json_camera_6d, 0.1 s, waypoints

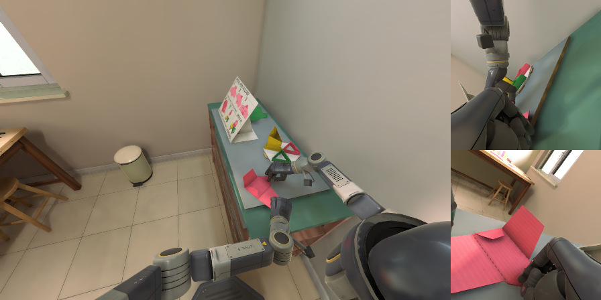R 224 152 776, -26 67 69, -91 -42 7, 0, tips 21 44 80, 17 51 125, 6 43 74, -10 40 66, -22 38 60. L 228 252 671, 0 28 96, -49 84 -24, 0, tips 21 -44 80, 17 -48 125, 6 -43 75, -10 -40 66, -22 -39 59. Base. Camera 675, 0 -72 -70
{"right": {"position": [0.224, 0.152, 0.776], "rotation": [-0.336, 0.608, -0.719, -0.905, -0.419, 0.069], "gripper": 0.000, "thumb": [0.021, 0.044, 0.080], "index": [0.017, 0.051, 0.125], "middle": [0.006, 0.043, 0.074], "ring": [-0.010, 0.040, 0.066], "little": [-0.022, 0.038, 0.060]}, "left": {"position": [0.228, 0.252, 0.671], "rotation": [0.870, 0.474, -0.139, -0.494, 0.835, -0.243], "gripper": 0.000, "thumb": [0.021, -0.044, 0.080], "index": [0.017, -0.048, 0.125], "middle": [0.006, -0.043, 0.075], "ring": [-0.010, -0.040, 0.066], "little": [-0.022, -0.039, 0.059]}, "base": [0.000, 0.000, 0.000]}

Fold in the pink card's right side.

{"right": {"position": [0.224, 0.157, 0.779], "rotation": [-0.334, 0.603, -0.725, -0.905, -0.420, 0.067], "gripper": 0.000, "thumb": [0.021, 0.044, 0.080], "index": [0.016, 0.055, 0.126], "middle": [0.006, 0.044, 0.075], "ring": [-0.010, 0.039, 0.067], "little": [-0.022, 0.038, 0.060]}, "left": {"position": [0.222, 0.248, 0.677], "rotation": [0.874, 0.463, -0.146, -0.486, 0.839, -0.246], "gripper": 0.000, "thumb": [0.021, -0.044, 0.080], "index": [0.017, -0.047, 0.124], "middle": [0.006, -0.044, 0.074], "ring": [-0.010, -0.041, 0.066], "little": [-0.022, -0.039, 0.059]}, "base": [0.000, 0.000, 0.000]}
